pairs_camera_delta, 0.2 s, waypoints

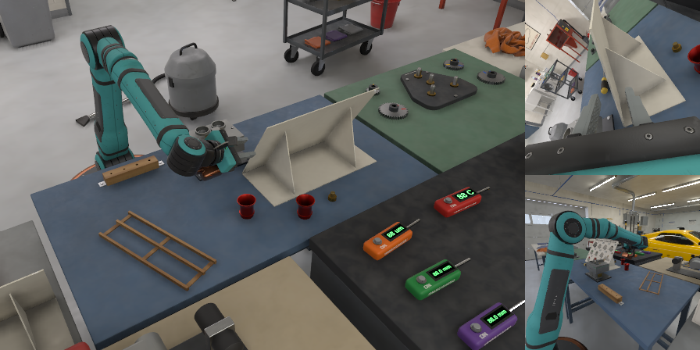R -45 -79 1442, 67 -14 73, 46 85 -26, 38. Base. Camera 1030, 0 -78 -62

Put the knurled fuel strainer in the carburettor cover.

position x=+2 y=-1 z=+3 | base forward=+0 left=+0 turn_left=+0.0
